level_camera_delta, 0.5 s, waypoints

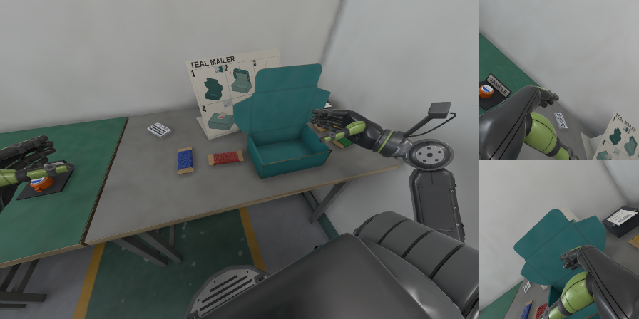R 222 260 371, -98 16 12, 11 -5 99, 96, tips 15 -12 123, 20 106 124, 4 93 125, -13 98 122, -28 102 104. L -388 236 234, 56 17 81, 81 7 -58, 96, tips 15 12 123, 21 -106 124, 4 -106 125, -13 -107 122, -28 -104 102. Base. Camera 450, 0 73 68, 100 0 0

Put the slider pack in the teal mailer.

R500500500500500500476i496500500m502451452r503441448l507436459
